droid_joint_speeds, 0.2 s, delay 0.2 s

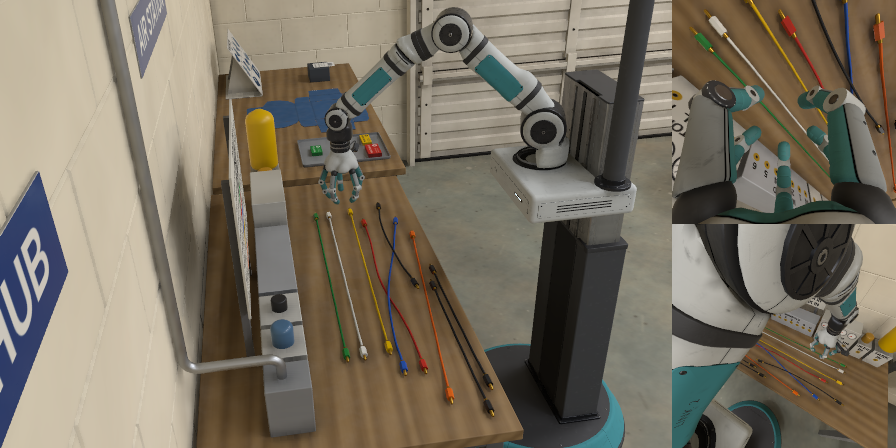R joints 21 39 95 0 46 -111, 594 -201 169, 0 1 -100, 0 100 1, 69, tips 0 -50 147, 38 -12 147, 23 32 147, -23 32 147, -38 -12 147. Torso joints 774. Base. Camera 805 1659 1118, -9 -87 -49, -99 13 -5

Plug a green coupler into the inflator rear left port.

[0.00, 0.00, 0.00, 0.00, 0.00, 0.00, 0.71, 0.000, 0.035, 0.004, -0.016, 0.006, 0.000, -0.005, -0.014, 0.000, 0.010, -0.014, 0.000, 0.016, 0.006, 0.000, 0.000, 0.000, 0.000, 0.00]
